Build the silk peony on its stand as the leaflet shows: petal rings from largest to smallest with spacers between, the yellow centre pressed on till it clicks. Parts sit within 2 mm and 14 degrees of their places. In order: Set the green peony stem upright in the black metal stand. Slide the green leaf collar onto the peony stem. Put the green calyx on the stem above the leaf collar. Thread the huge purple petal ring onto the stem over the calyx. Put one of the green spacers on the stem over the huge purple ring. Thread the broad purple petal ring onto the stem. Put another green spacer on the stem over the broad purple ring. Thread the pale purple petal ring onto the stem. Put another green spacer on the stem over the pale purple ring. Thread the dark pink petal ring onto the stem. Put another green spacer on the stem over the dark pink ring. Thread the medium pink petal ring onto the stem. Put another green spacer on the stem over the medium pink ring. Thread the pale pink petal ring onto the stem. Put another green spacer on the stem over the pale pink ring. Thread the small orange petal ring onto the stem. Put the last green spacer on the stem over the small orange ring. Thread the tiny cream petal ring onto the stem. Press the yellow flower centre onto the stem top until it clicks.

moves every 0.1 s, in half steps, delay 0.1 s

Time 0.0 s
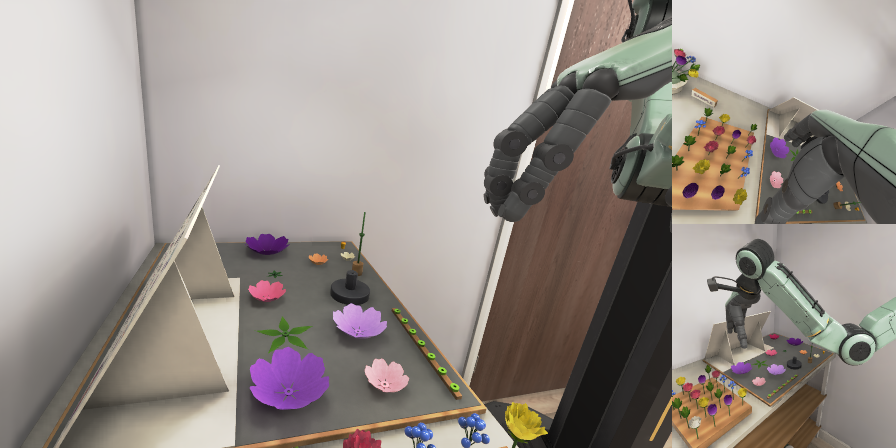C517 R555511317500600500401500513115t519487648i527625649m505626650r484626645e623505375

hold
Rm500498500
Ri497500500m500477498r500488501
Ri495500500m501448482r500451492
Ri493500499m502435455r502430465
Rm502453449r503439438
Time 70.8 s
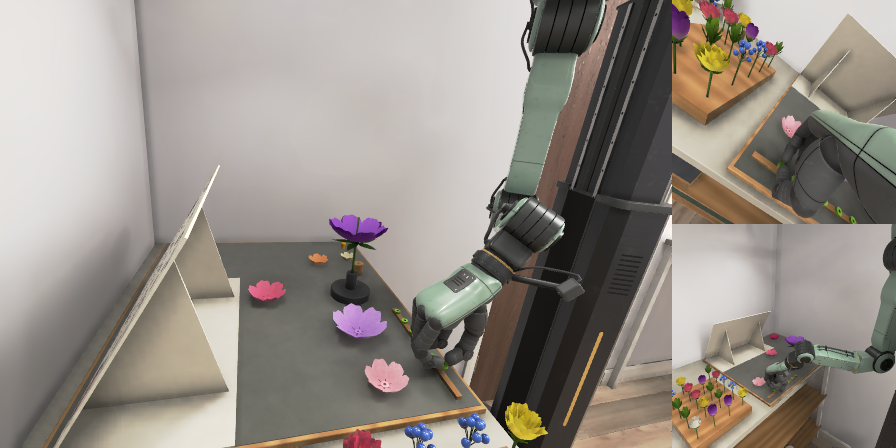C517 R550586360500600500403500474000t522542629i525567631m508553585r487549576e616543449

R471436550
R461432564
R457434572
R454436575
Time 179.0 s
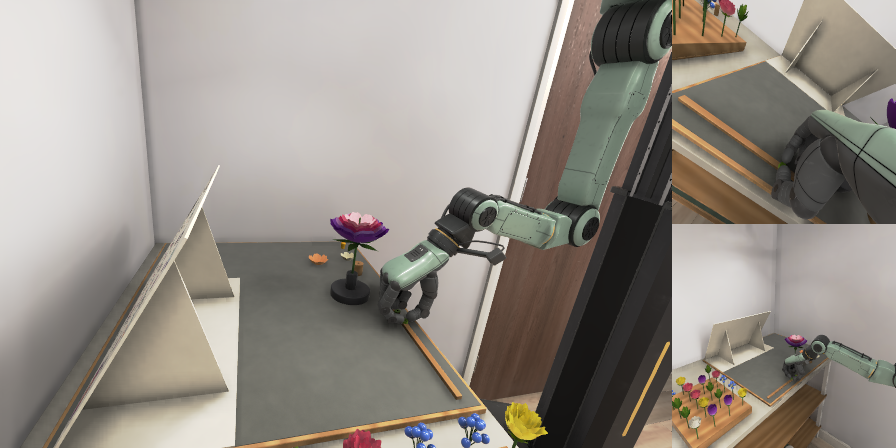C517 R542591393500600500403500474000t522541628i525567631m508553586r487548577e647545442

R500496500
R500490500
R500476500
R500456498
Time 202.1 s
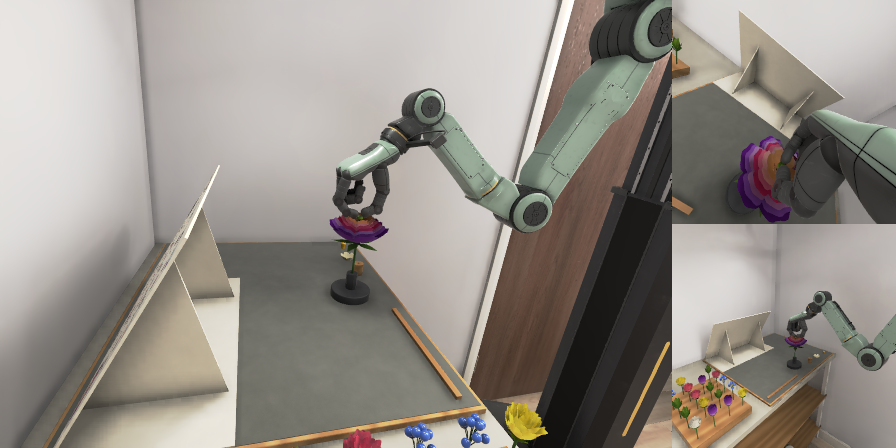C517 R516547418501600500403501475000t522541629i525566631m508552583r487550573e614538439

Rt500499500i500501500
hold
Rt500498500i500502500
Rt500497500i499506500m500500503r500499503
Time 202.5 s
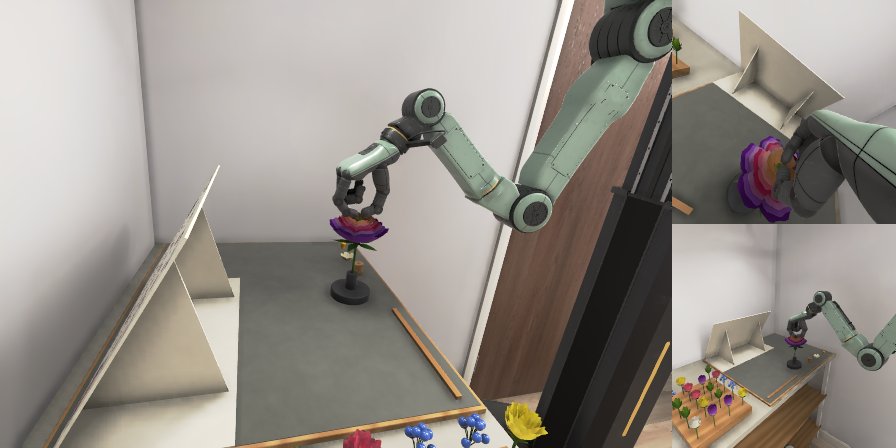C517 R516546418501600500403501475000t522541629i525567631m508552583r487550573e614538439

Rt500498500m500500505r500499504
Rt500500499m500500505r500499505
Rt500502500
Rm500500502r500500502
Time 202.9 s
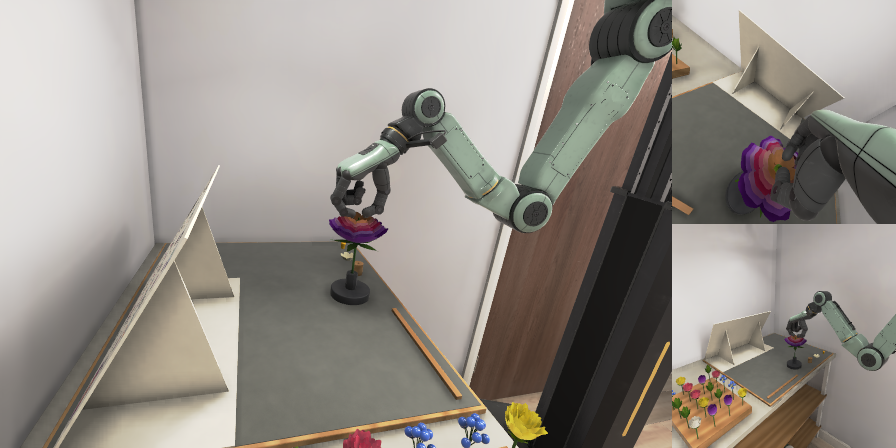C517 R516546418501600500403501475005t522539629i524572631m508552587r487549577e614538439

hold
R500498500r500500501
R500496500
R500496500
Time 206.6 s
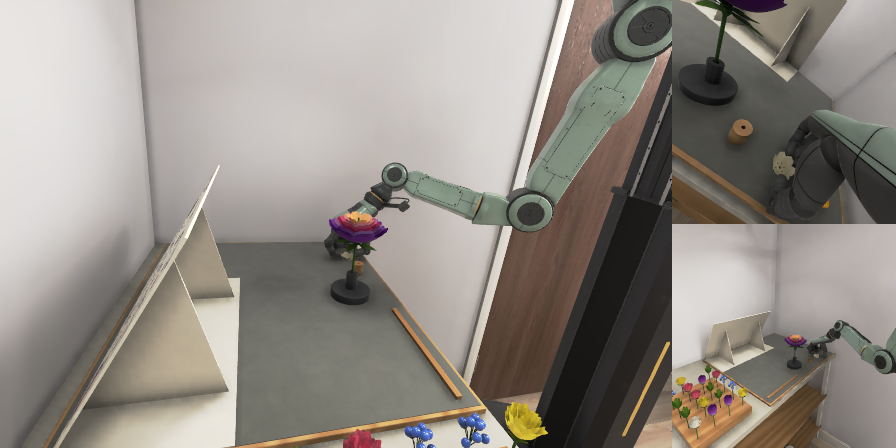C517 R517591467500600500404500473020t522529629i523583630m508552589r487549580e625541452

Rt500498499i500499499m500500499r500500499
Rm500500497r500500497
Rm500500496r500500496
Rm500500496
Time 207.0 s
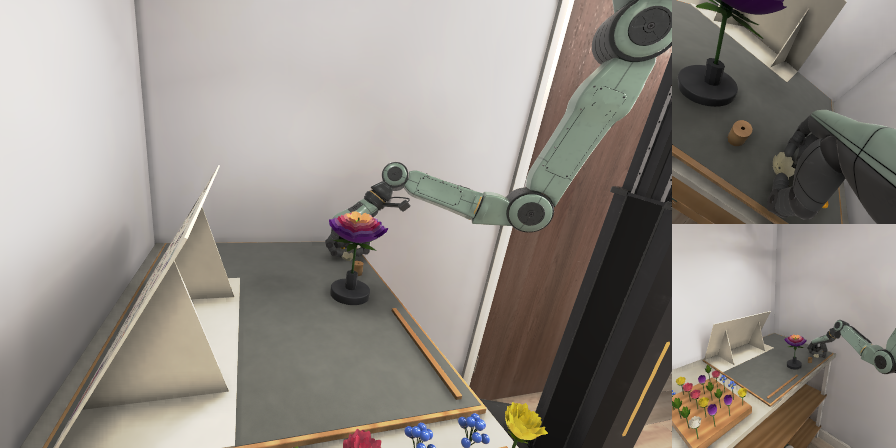C517 R517590467500600500404500473018t522529629i523581630m508552588r487549579e625541452

R502498500t500502500i500498500m500500497r500501497
R500494500
R500480500
R499464498m500500499r500500499
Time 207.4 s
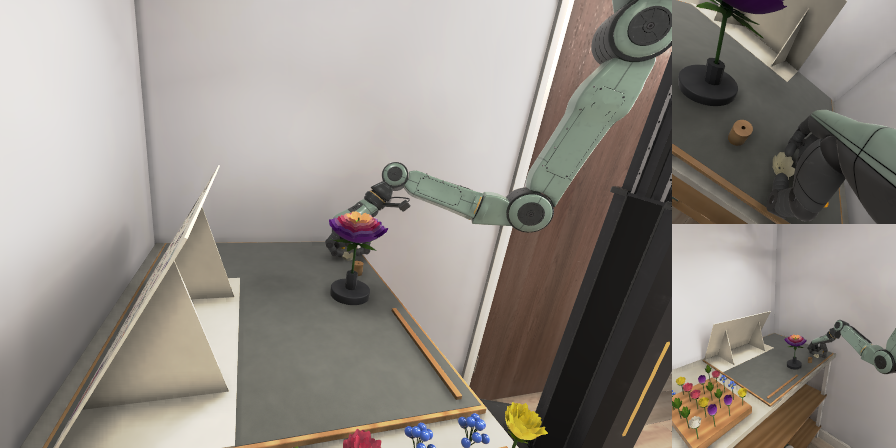C517 R517590467500600500404500473018t522529628i523581630m508552584r487549575e625541452

R498444485
R497428472
R496416458
R494412449
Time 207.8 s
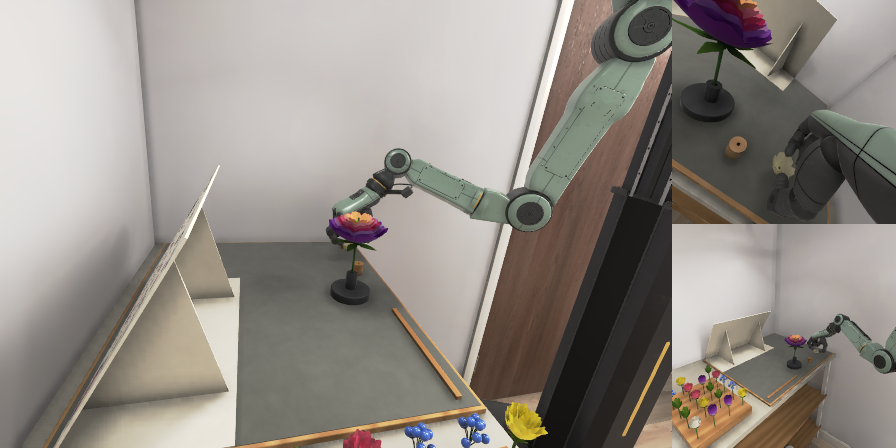C517 R516579464500600500404500473018t522530629i523581630m508552583r487549574e624541452

R494412443
R494412441
R493414438
R493416436500502500500
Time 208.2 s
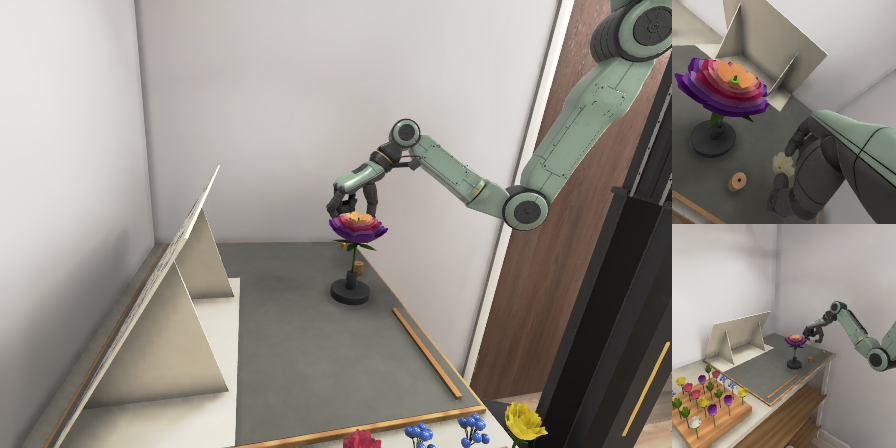C517 R515559452500600500404500473018t522530629i523581630m508552583r487549574e619540450

R495424429
R495436420
R495458422
R497478429
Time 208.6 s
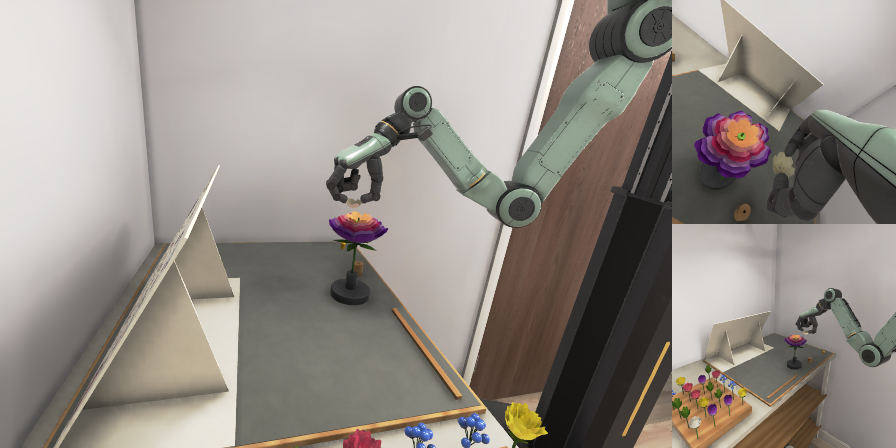C517 R514542436500600501403500474018t522530629i523581630m508552583r487549574e611537445

R499496440
R499506454498502500500
R500506475
hold
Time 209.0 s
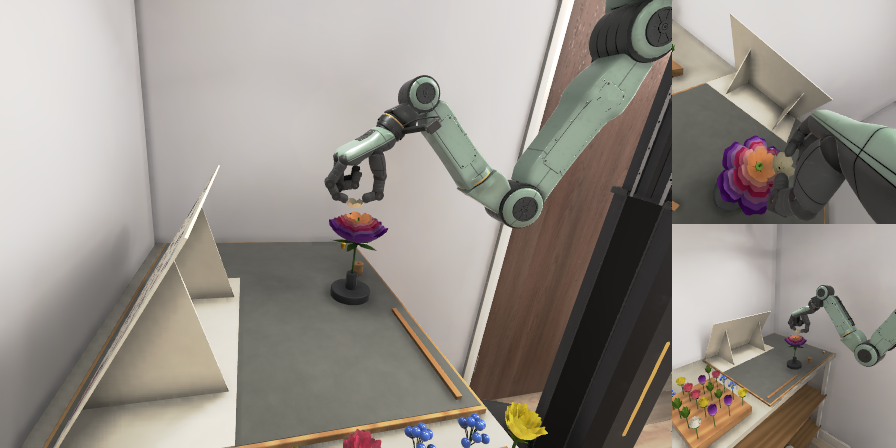C517 R514540423500600500403500475018t522530629i523581630m508552583r487549574e609536440

hold
hold
R509502490
R516502479
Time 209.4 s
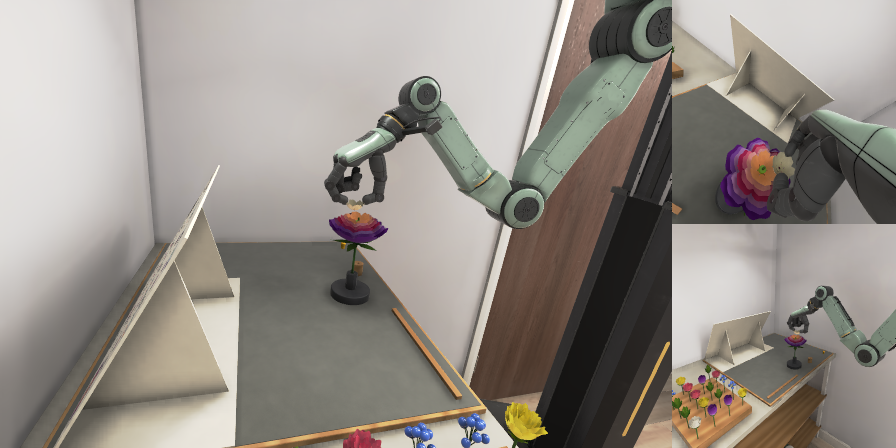C517 R514541422500600500403500475018t522530629i523581630m508552583r487549574e609536440

R516502477
R511502482
R506504491
hold
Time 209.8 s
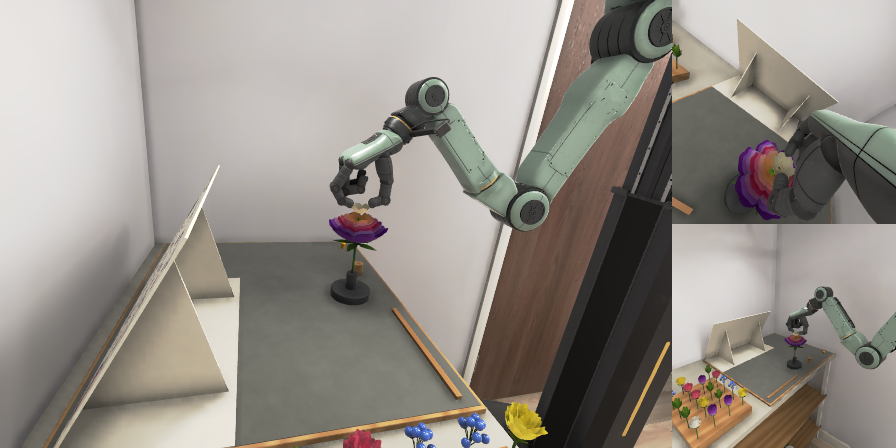C517 R517541417500600500403500475018t522530629i523581630m508552583r487549574e611537439

R500504502
R500506502
R500508500
R498506500
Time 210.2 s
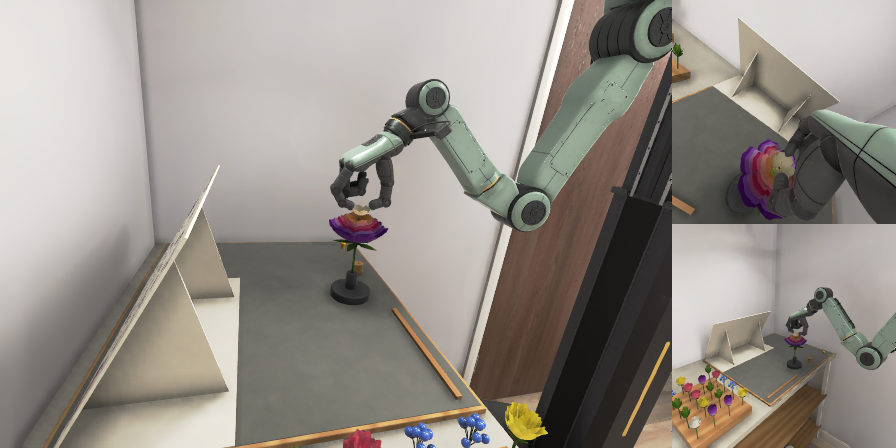C517 R517542417500600500403500475018t522530629i523581630m508552583r487549574e612537439

R498506500
R498506501
R500508502
R500508500
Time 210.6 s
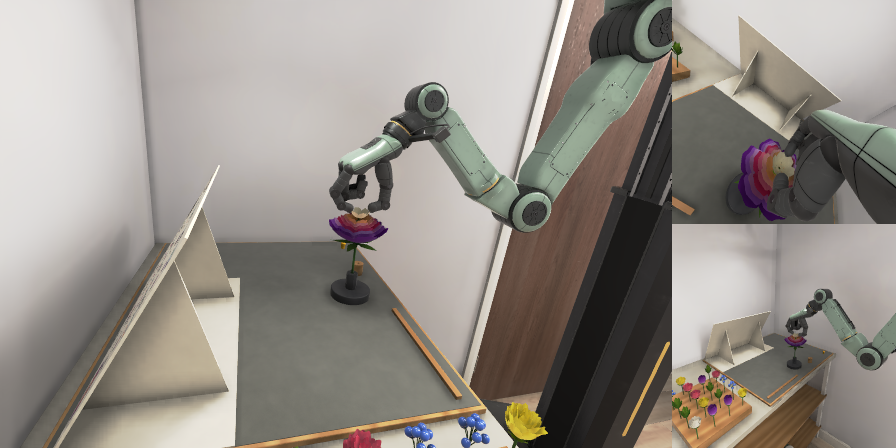C517 R516544417500600500403500475018t522530629i523581630m508552583r487549574e613538439

R500506500
hold
hold
hold
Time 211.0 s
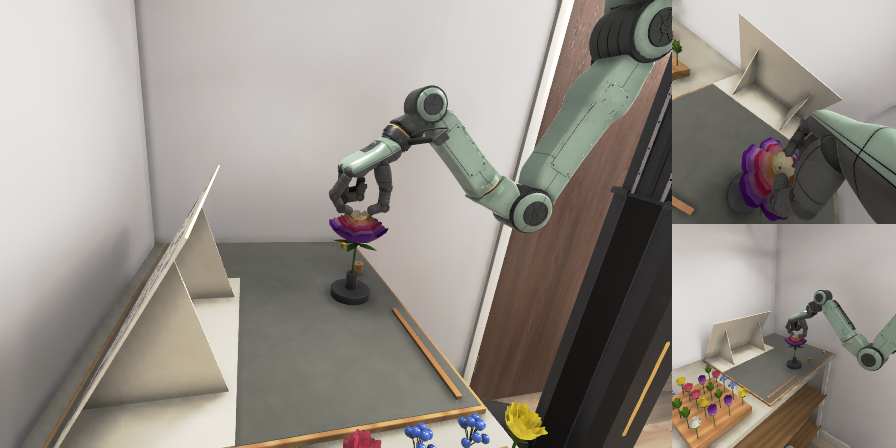C517 R516545417500600500403500475018t522530629i523581630m508552583r487549574e613538439

Ri500499500
Rt501500500i500499500
Rt500499500i500501500
hold
Rt500498500i500502500
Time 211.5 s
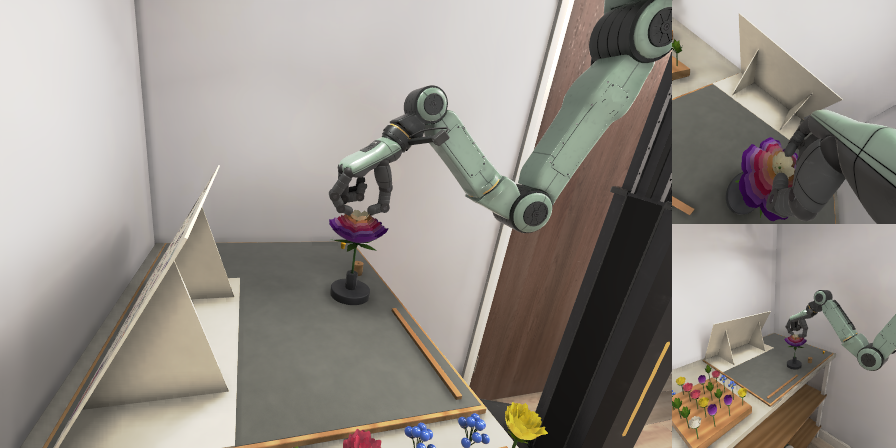C517 R516545417500600500403500475018t522529629i523581631m508552583r487549574e613538439

Rt500498500i500504500m500500503r500499503
Rt500499500m500500505r500499504
Rm500500505r500499505
R501492502
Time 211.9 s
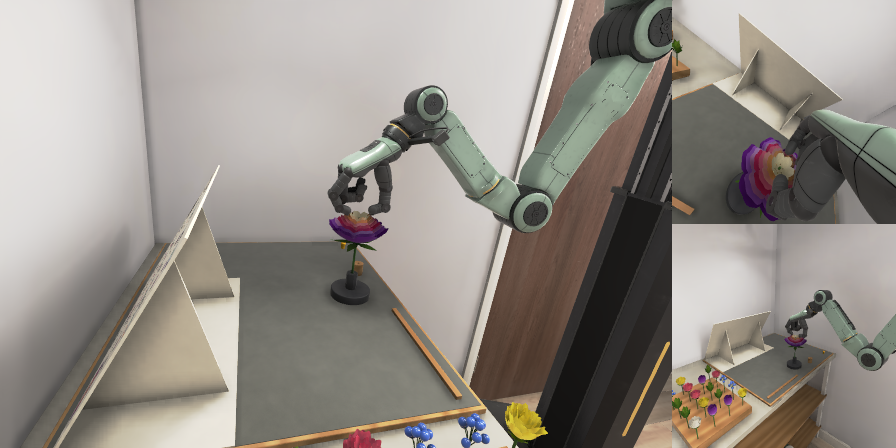C517 R516545417500600500403500475022t522527629i523585631m508552587r487548577e613538439

R500476508m500500502r500500502
R499472522
R498484543
R498504564t500504500i500496500
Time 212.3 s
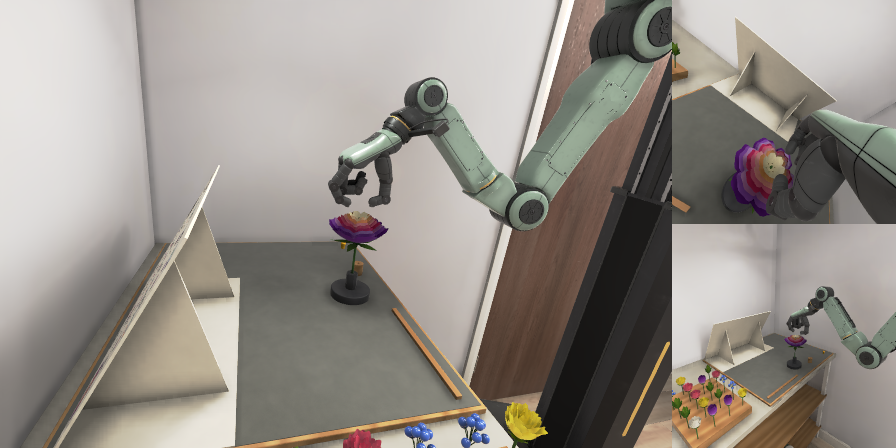C517 R516541421500600500403500475022t522528629i523585631m508552589r487548579e611537440

R498524582t500505500i500495500
R496540592i500495500
R496550596i500496500
R496552596
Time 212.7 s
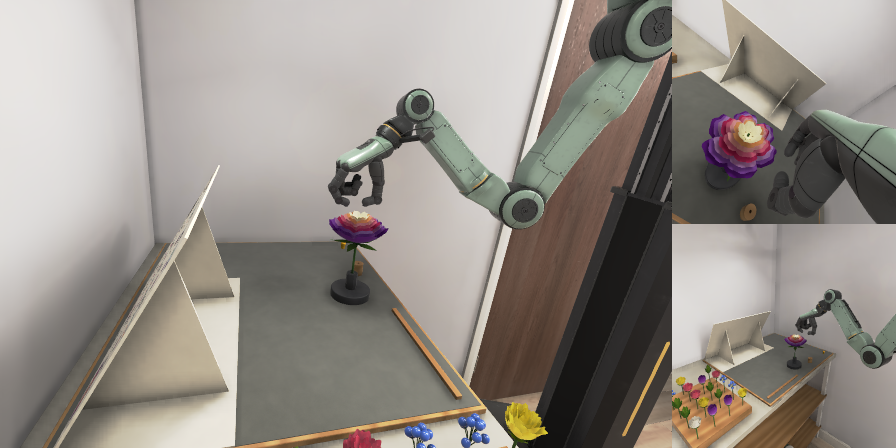C517 R516547439500600500403500475015t522532629i523580631m508552589r487548579e613538446

R496552596t500501500
R496554598t500498500i500499500
R496554598t500500499i500497499m500500498r500500498
R496554596t500501500i500499500m500500501r500500501
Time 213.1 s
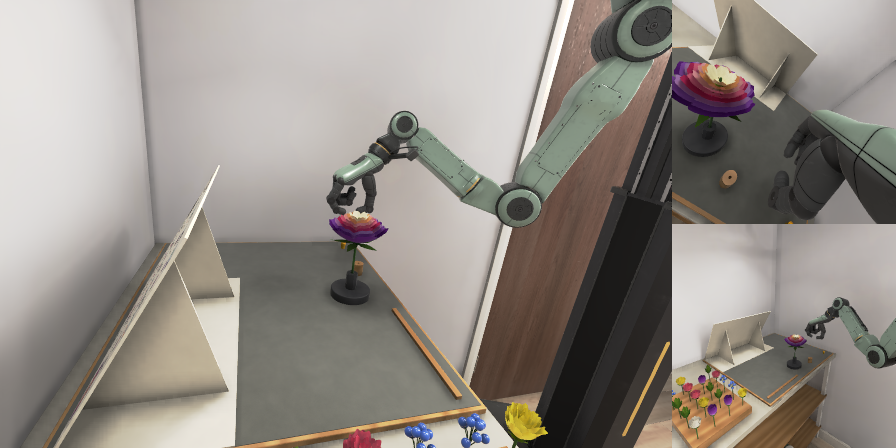C517 R515559461500600499403500475014t522532629i523578631m508552589r487548579e617539452

R496554596502500500500i500499500m499500500r500501500
R496556590t500502500i500499500m500500498r500501498
R496556580t500501500i500501500m500500501r500500501
R497552559m500500501r500499501
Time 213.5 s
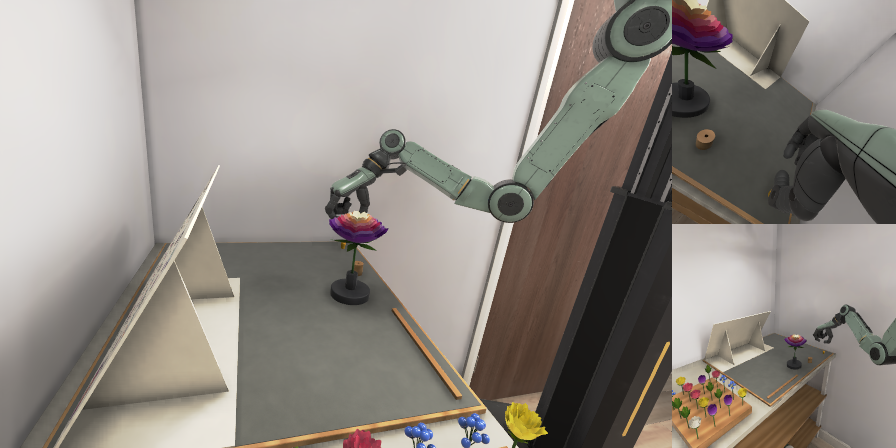C517 R514571481501600499403500474011t522534628i523576630m508552588r487549578e617538459

R498546532
R499532514
R501514502
hold
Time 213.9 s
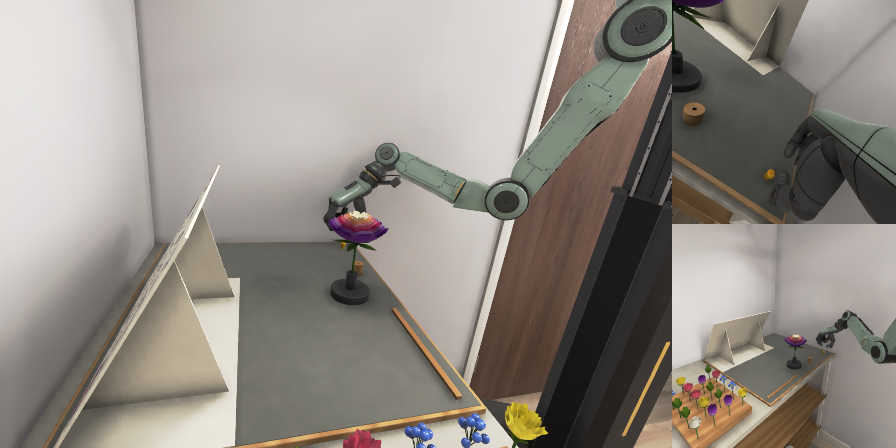C517 R513580488500600500403500474012t522534629i523578630m508552589r487548580e616537461

hold
hold
R498514500
R498528500
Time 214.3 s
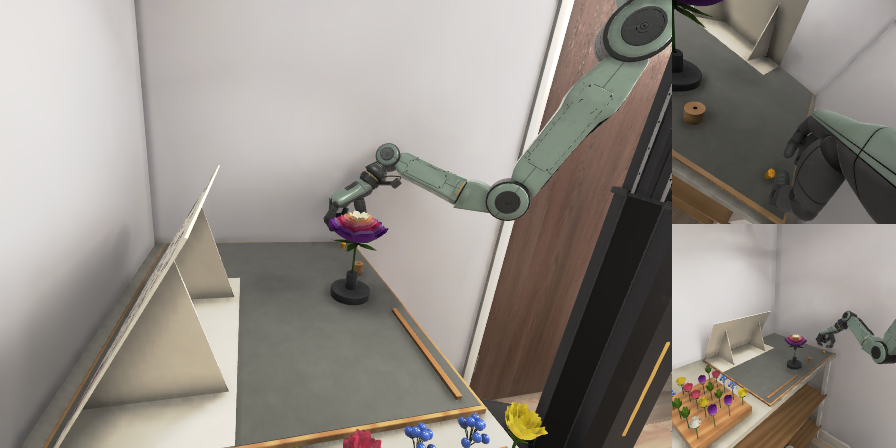C517 R514580488500600500403500475012t522534629i523578630m508552589r487548580e617538461

R500536500
R500536500
R500530500
R500520500
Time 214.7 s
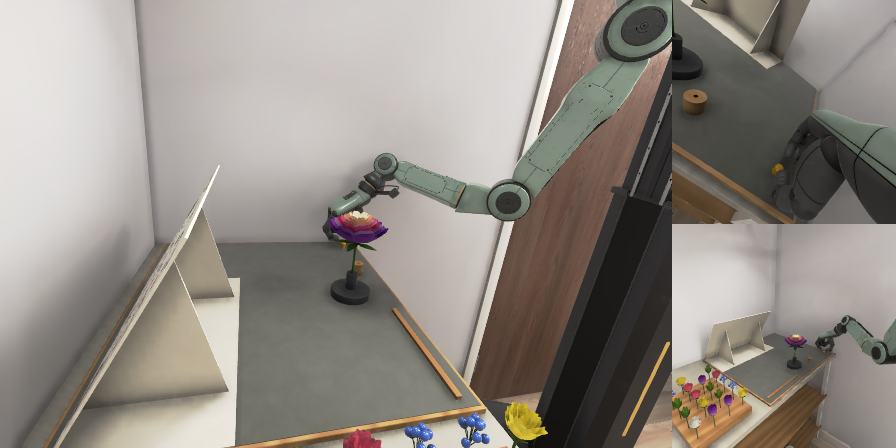C517 R513588488500600500403500475012t522534629i523578630m508552589r487548580e617538461

R500510500
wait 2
Rt500502500i500498500
Rt500505500i500495500
hold
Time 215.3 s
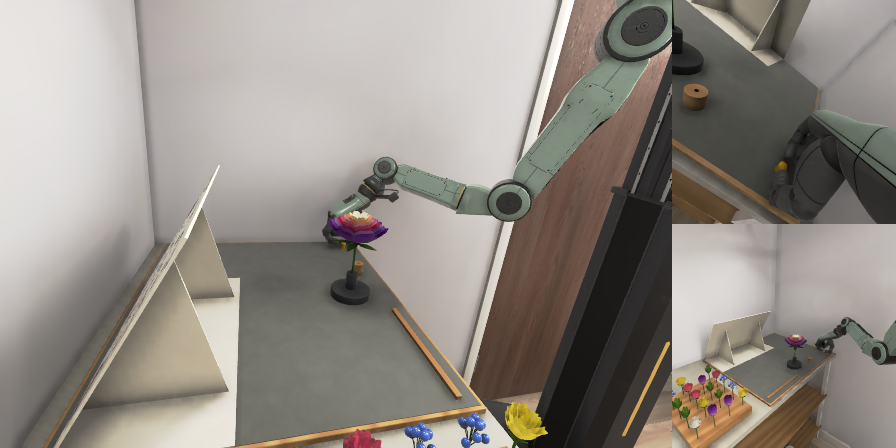C517 R513590488500600500403500475011t522535629i523578630m508552589r487548580e617538461

Ri501495500
Ri501495500
Rt500501500i501495500
Rt500501500i500495500
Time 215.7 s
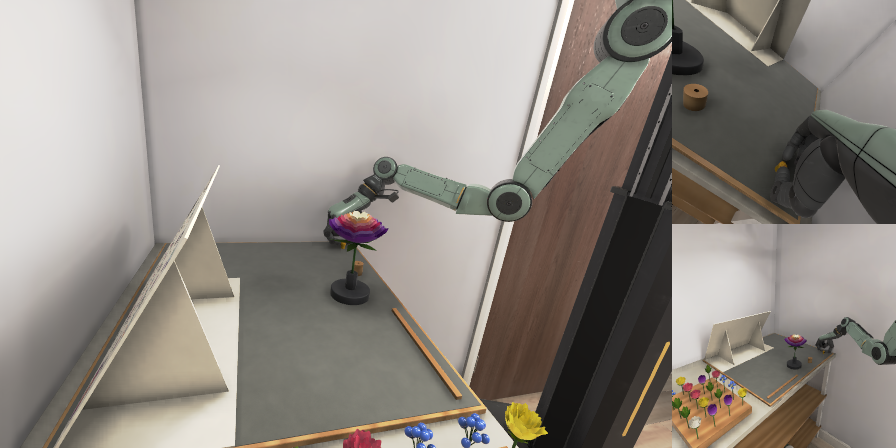C517 R513590488500600500403500475004t522539629i524572631m508552589r487548580e617538461

Rt500503500i500495500
Rt500499500i500499500
Rt500502499i500498499m500500499r500500499
Rt501503498i501497498m500500496r500500497
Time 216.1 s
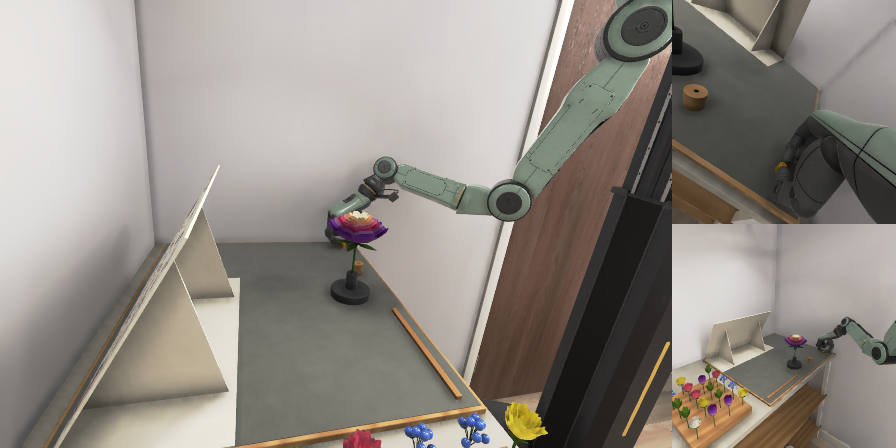C517 R513589488500600500403500475001t522540629i524568631m508552589r487548580e617538461

Rr500500496
R500498500t501505498i501495498m500500496
R500486500t500506498m500500496r500500496
R499468498m500500496
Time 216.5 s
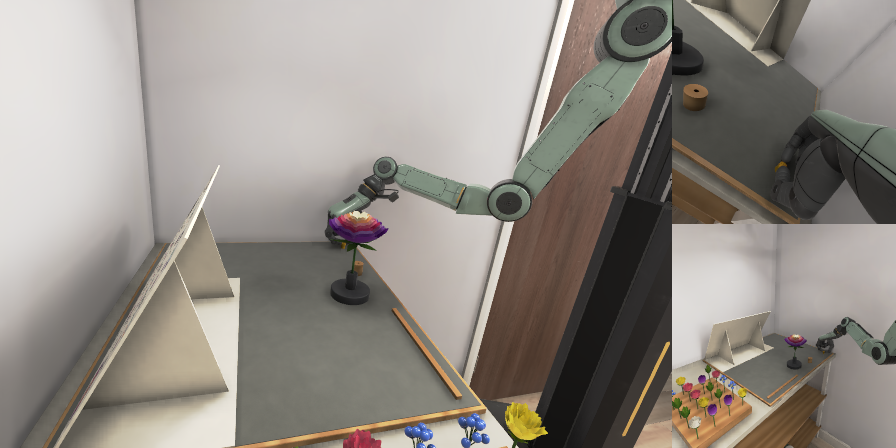C517 R513589488500600500403500475001t523540629i525568631m508552585r487548576e617538461

R500456485m500500496r500500497
R501448471i501495497m500500496r500501497
R502442451
R502436435m500500497r500501497
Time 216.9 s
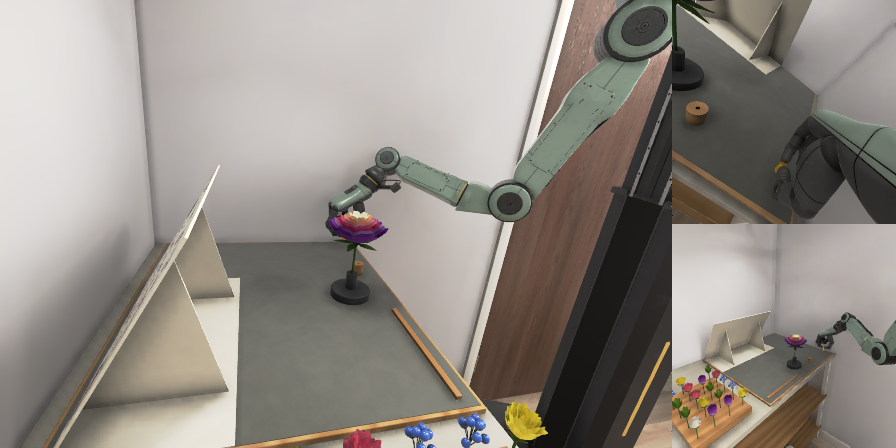C517 R513581485500600500403500475001t522540629i525568631m508552580r487548572e618538460

R503436424
R503438422m500501498r500501498
R504440420
R504440420m500502498r500502498
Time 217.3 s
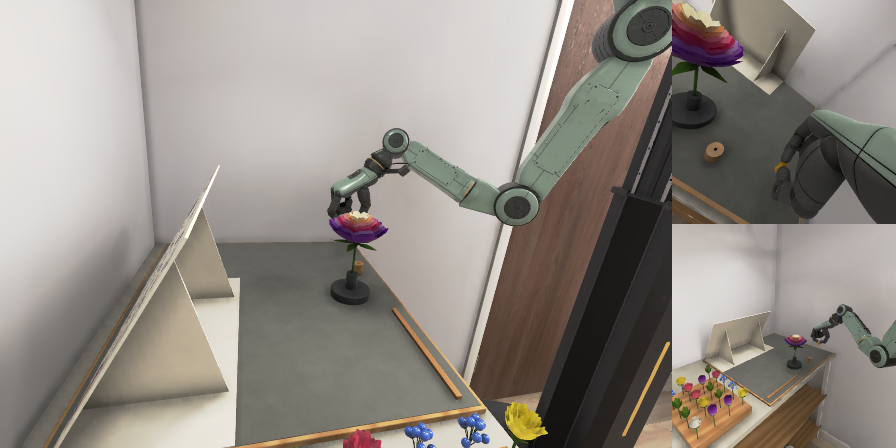C517 R514567469500600501403500475001t522540629i525568631m508553577r487550569e618539455

R502440420
R502440420
R502440420
R502442418
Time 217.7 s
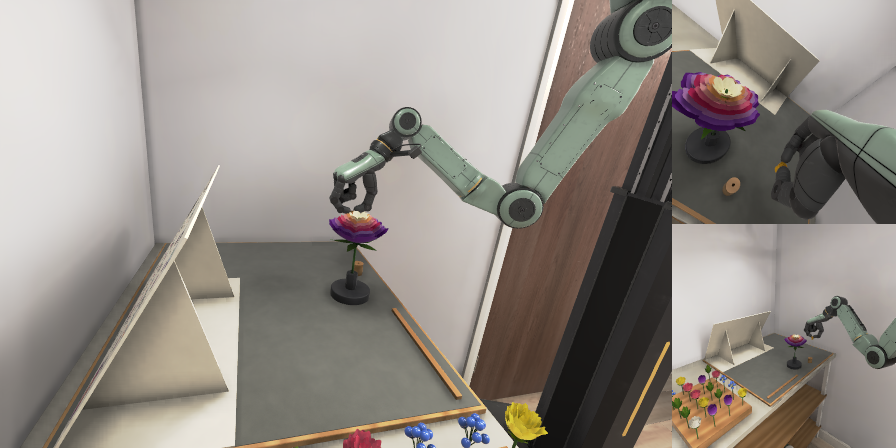C517 R515553451500600501403500475002t522540629i525568631m508554575r487552567e616539450

R502444418
R503448416
R504460419
R503474424
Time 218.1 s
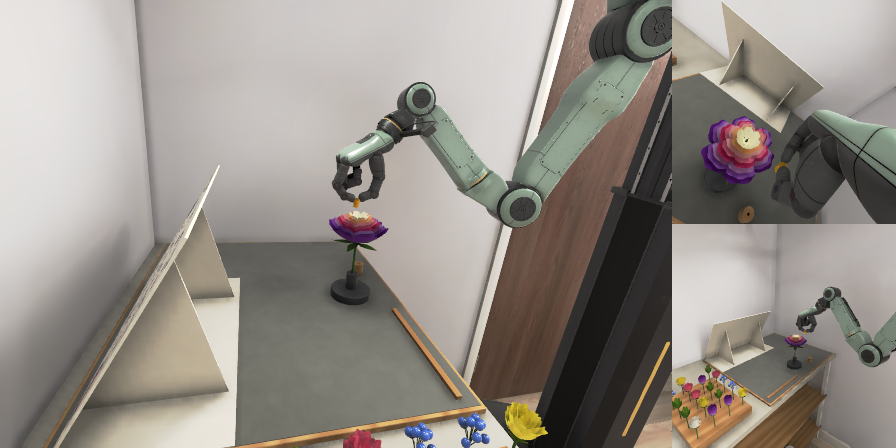C517 R515541433500600501403500475002t522540629i525568631m508555575r487552567e611537444

R503490439
R502502457
R500504477
R500502494
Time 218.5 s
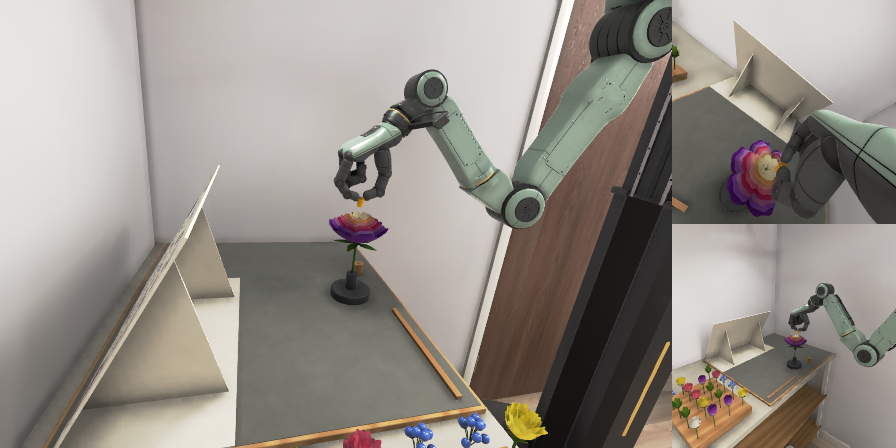C517 R516538419500600501403500475002t522540629i525568631m508555575r487552567e609536439

hold
hold
R501508494
R503514488
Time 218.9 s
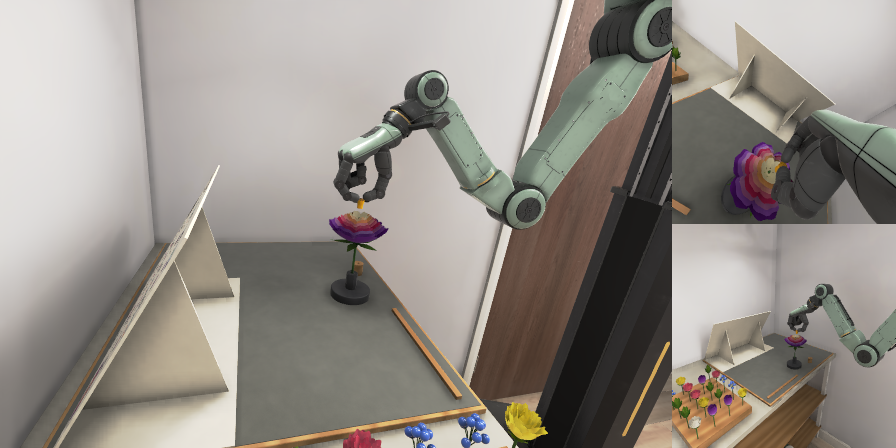C517 R516538419500600500403500475002t522540629i525568631m508555575r487552567e609536439

R504512493
R500506498
R500504500
R500504500
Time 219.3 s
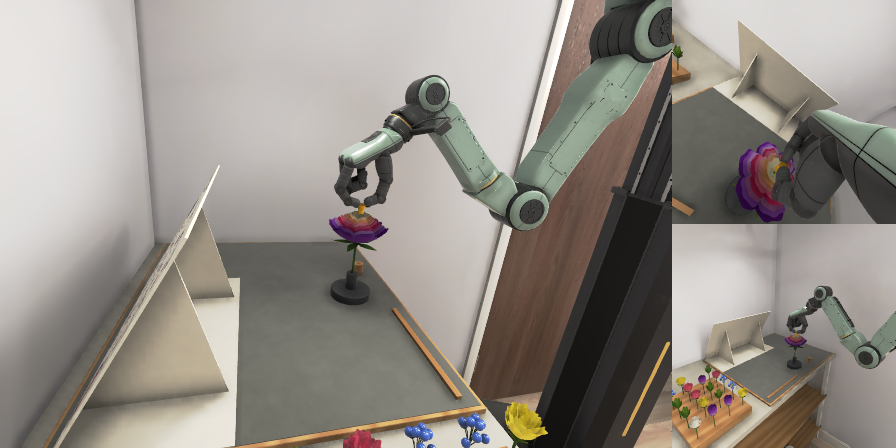C517 R516540417500600500403500475002t522540629i525568631m508555575r487552567e611537438

R500506500
R500506500
R500506500
R500506502
